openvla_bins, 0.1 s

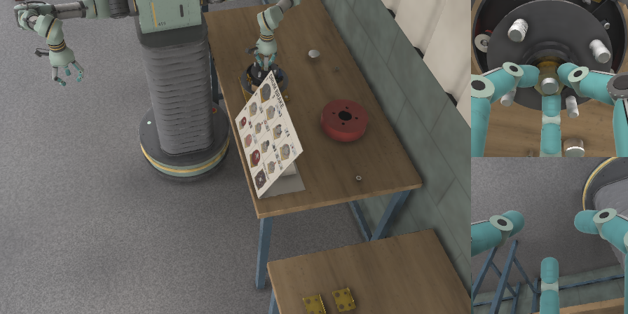R -652 -311 1806, 0 61 79, 58 -65 50, 50, tips 0 -33 147, 29 16 147, -29 17 147. L 132 -407 2032, 1 60 80, -85 -41 32, 17, tips 0 16 146, 13 -10 146, -16 -7 146. Base. Camera 1518, 0 -61 -80

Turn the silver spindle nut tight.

128 128 128 128 128 128 90 128 128 128 128 128 128 128 128 128 128 128 128 128 136 138 26 127 128 129 129 129 128 128 128 128 128 128 128
